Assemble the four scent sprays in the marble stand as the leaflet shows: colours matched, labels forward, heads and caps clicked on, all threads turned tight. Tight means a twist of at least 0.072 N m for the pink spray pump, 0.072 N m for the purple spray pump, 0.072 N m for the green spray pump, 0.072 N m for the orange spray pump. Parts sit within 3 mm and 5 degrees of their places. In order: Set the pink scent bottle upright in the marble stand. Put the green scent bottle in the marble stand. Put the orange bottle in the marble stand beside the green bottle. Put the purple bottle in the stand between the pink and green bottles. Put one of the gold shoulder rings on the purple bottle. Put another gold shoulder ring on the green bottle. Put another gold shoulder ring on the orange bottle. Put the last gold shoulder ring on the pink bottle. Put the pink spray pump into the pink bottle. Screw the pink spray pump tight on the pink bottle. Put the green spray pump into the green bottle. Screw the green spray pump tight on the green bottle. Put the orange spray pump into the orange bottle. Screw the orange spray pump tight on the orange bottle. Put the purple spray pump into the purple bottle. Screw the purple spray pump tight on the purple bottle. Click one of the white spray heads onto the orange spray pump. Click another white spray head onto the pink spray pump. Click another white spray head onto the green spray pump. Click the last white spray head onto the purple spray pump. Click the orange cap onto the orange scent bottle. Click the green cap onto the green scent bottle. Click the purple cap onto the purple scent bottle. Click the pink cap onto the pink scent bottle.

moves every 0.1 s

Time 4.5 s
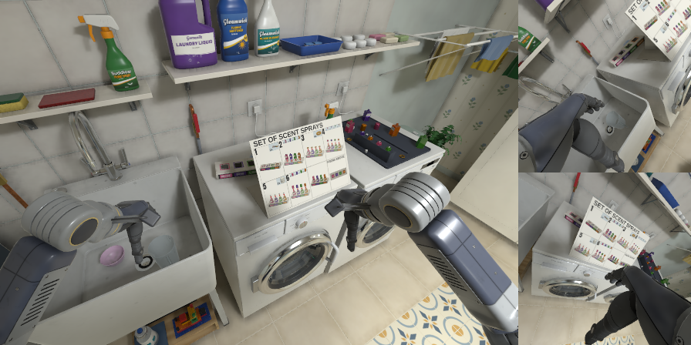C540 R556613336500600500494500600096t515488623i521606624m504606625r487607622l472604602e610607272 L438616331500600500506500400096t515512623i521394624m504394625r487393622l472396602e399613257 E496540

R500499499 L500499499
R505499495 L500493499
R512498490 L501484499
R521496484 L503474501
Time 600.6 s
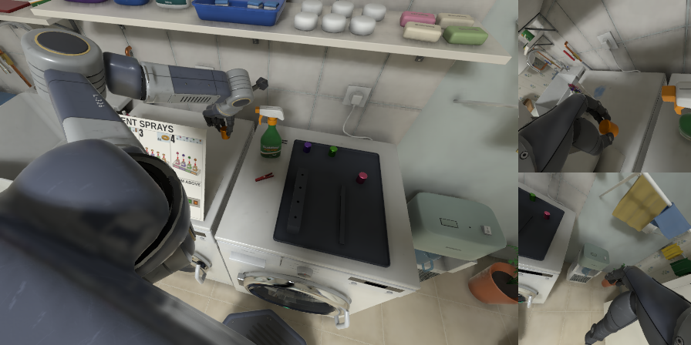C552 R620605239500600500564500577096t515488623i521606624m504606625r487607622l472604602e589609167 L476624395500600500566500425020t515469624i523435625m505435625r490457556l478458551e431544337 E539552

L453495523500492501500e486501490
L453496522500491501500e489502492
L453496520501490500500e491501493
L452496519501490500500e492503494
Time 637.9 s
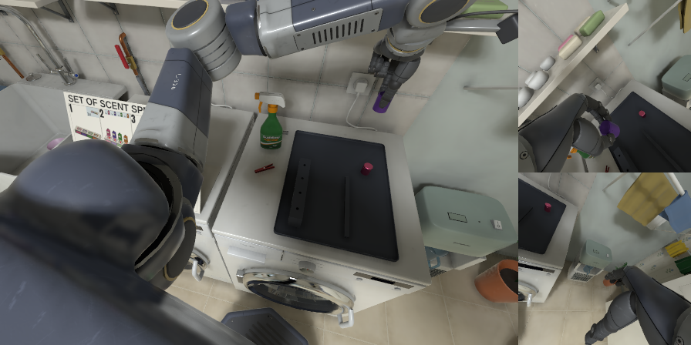C552 R620605238500600500564500577096t515488623i521606624m504606625r487607622l472604602e588609167 L571568354500600500454500411020t516472624i524437625m507437625r490457556l478458551e484538347 E539552

hold
hold
hold
Le502508502
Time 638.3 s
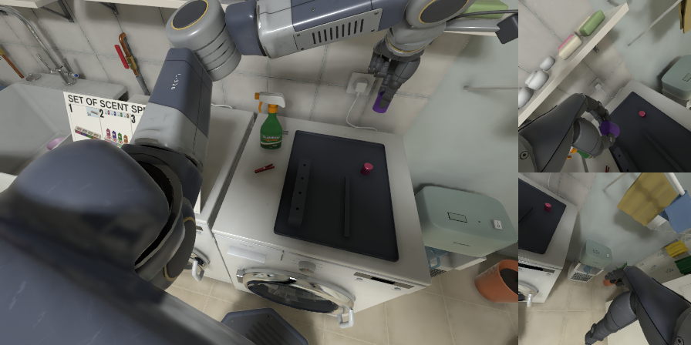C552 R620605238500600500564500577096t515488623i521606624m504606625r487607622l472604602e588609167 L571568354500600500454500411020t516472624i524437625m507437625r490457556l478458551e484538347 E539552

Le506516503
Le507518503
hold
hold
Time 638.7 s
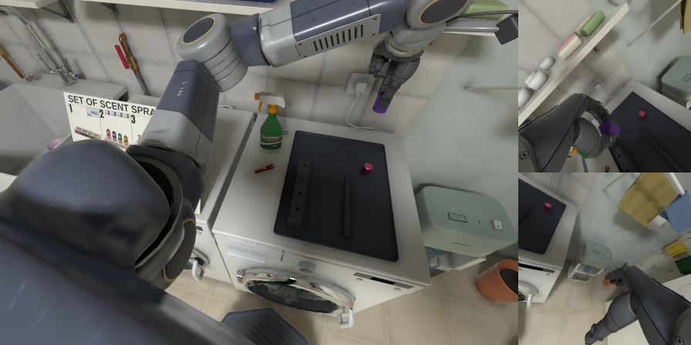C552 R620605238500600500564500577096t515488623i521606624m504606625r487607622l472604602e588609167 L571568354500600500454500411020t516472624i524437625m507437625r490457556l478458551e486544348 E539552

hold
B499502500
B496509500
B491520500
B485531500
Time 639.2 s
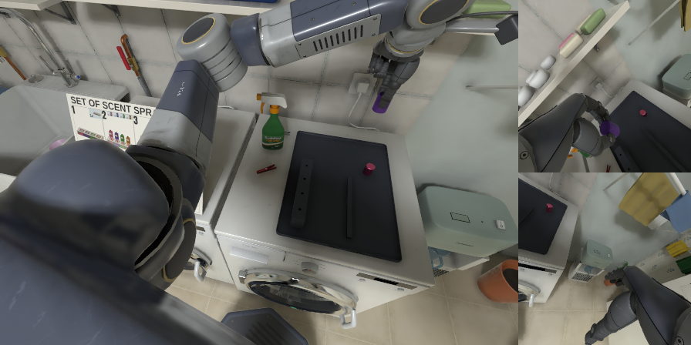C551 R619606239499600500564500577096t515488623i521606624m504606625r487607622l472604602e586610167 L570568354499600500454500411020t516472624i524437625m507437625r490457556l478458551e484544348 E539552

B481540499
B477548499
Lt501474491i498513496m499513495 B475554500
B474557500
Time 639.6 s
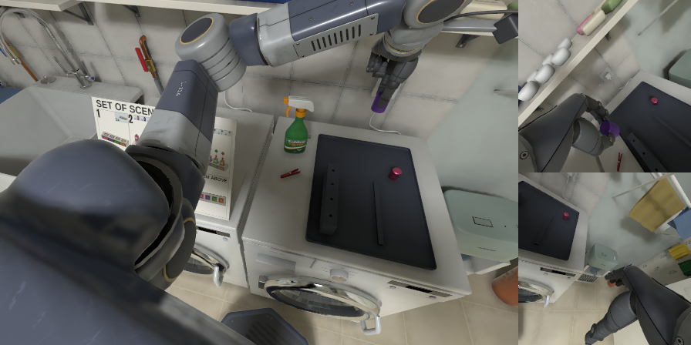C552 R620605239500600500564500577096t515488623i521606624m504606625r487607622l472604602e588609167 L571568354500600500454500411020t516472624i524437625m507437625r490457556l478458551e486544348 E539552

B473557499
B473556499
B475553500
B478548500
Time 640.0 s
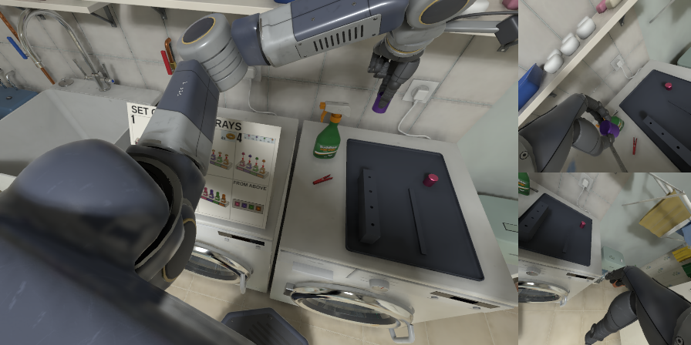C552 R620605238500600500564500577096t515488623i521606624m504606625r487607622l472604602e589610167 L571568354500600500454500411020t515472624i524437625m506436626r490457556l478458551e487544348 E539552

B482540500
B486530500
B491520500
B496509500
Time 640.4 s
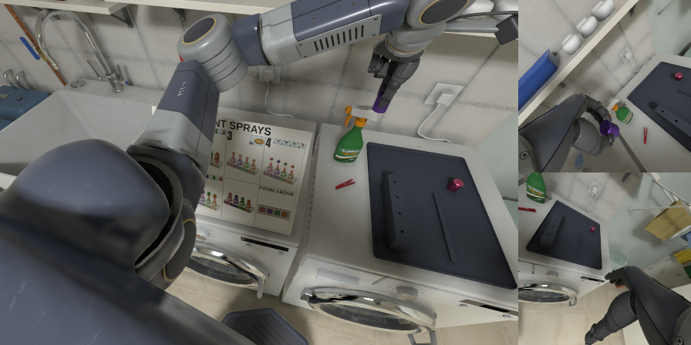C552 R621605238500600500564500577096t515488623i521606624m504606625r487607622l472604602e590609166 L572568354500600500454500411020t515472624i524437625m506436626r490457556l478458551e488544347 E539552

hold
hold
hold
hold
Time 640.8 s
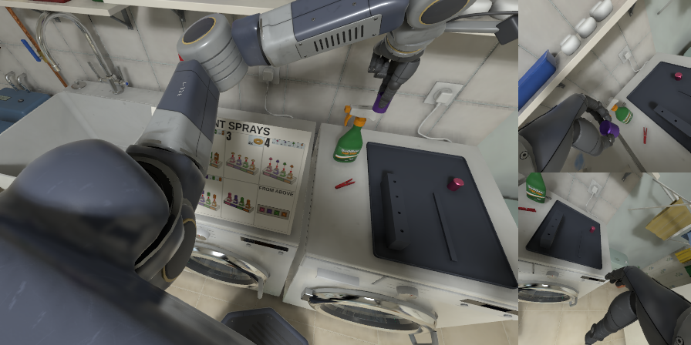C552 R620605239500600500564500577096t515488623i521606624m504606625r487607622l472604602e587610167 L571568354500600500454500411020t515472624i524437625m506436626r490457556l478458551e486544348 E539552

hold
hold
hold
hold
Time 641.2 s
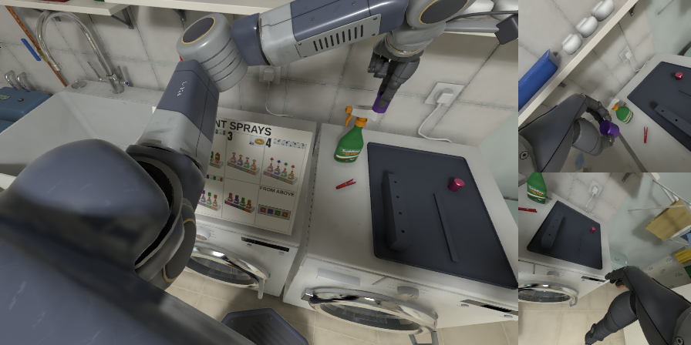C552 R620605238500600500564500577096t515488623i521606624m504606625r487607622l472604602e588610167 L571568354500600500454500411020t515472624i524437625m506436626r490457556l478458551e487544348 E539552

Lt503475491m499514494
hold
L492503502500497500500
L485509506500494500500
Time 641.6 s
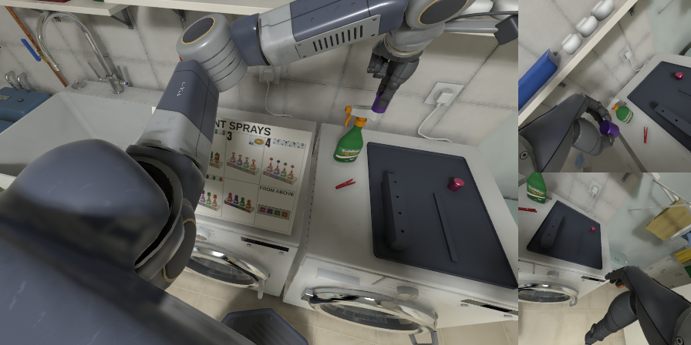C552 R620605238500600500564500577096t515488623i521606624m504606625r487607622l472604602e588610167 L570568355500600500455500411020t515472624i524437625m505436626r490457556l478458551e486544348 E539552

L478515510500491500500
L473519513500488500500
L466523517500485500500e476511504
L461526519500483500500e473511503
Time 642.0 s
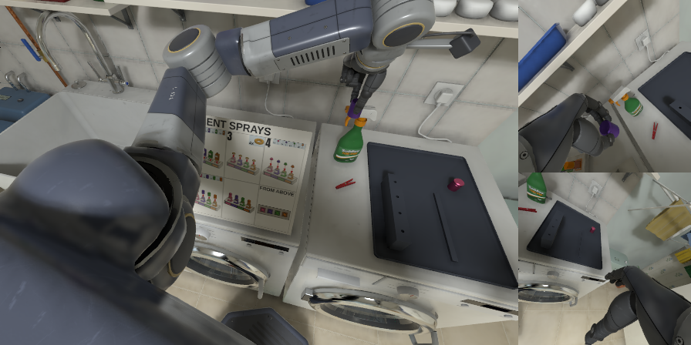C552 R620605238500600500564500577096t515488623i521606624m504606625r487607622l472604602e588609167 L559577361500600500472500404020t515472624i524437625m505436626r490457556l478458551e477548350 E539552

L459527519500482500500e473513502
L458526520500481500500e473516501
L458525520500481500500e473514499
L458524520500482500500e472506497
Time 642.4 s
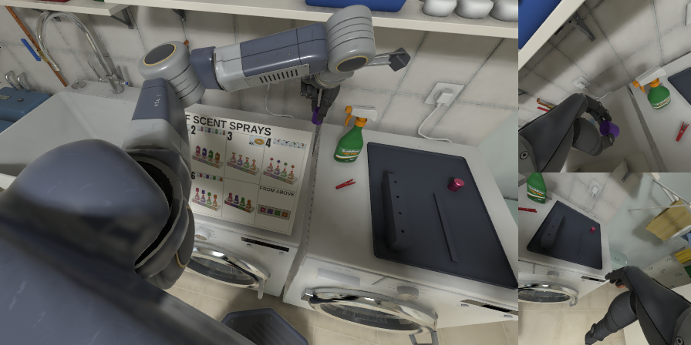C552 R620605238500600500564500577096t515488623i521606624m504606625r487607622l472604602e589609167 L541588370500600500500500400020t515472624i524437625m505436626r490457556l478458551e465554350 E539552

L458522521500482500500e472500496
Re498499501 L457520521500482500500e473501495
L456520520500482501500t503474491i497515495e474505494
L456519521500482501500t503475492i497514495e477510494
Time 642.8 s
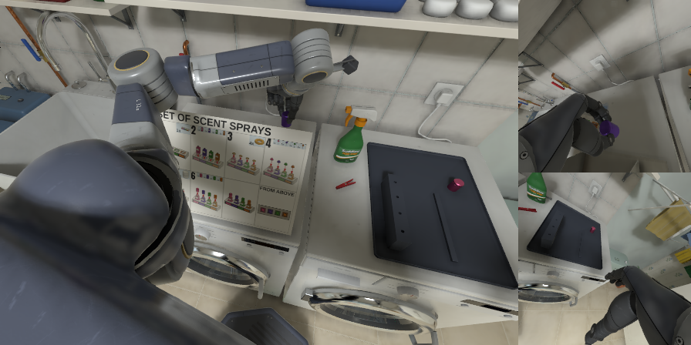C552 R620605238500600500564500577096t515488623i521606624m504606625r487607622l472604602e589609167 L523598379500600500527500404020t515472624i524437625m505436626r490457556l478458551e452556348 E539552

L456516522500481500500e478509494
L455515522500481500500e478507492
L454513522500482500500
L453511522500482501500
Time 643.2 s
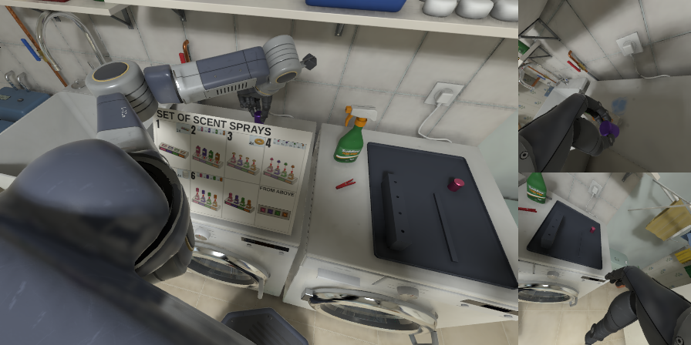C552 R620605238500600500564500577096t515488623i521606624m504606625r487607622l472604602e588610167 L504605390501600500553499415020t515472624i523437625m505437626r490457556l478458551e442560345 E539552

L453509522501482501500e483504492
L453508523501482500500e485504492
L452506523500482500500e489503494
L452506523500482500500e491501495
